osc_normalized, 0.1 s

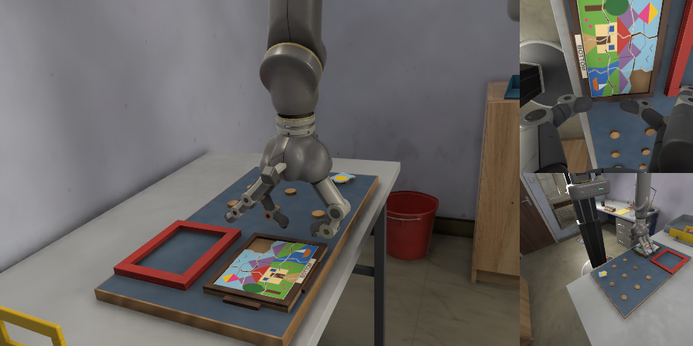R 429 237 829, 5 -1 -100, 99 12 4, 42, tips 0 -34 158, 30 123 159, 0 32 160, -30 122 159. Base. Camera 37 768 1182, 62 -70 -35, -77 -63 -9

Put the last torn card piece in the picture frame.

[0.057, -0.170, -0.004, -0.004, -0.003, -0.043, 0.45, 0.000, 0.000, 0.000, 0.000, 0.000, 0.000, 0.000, 0.000, 0.000, 0.000, 0.000, 0.000, 0.000, 0.000, 0.000]
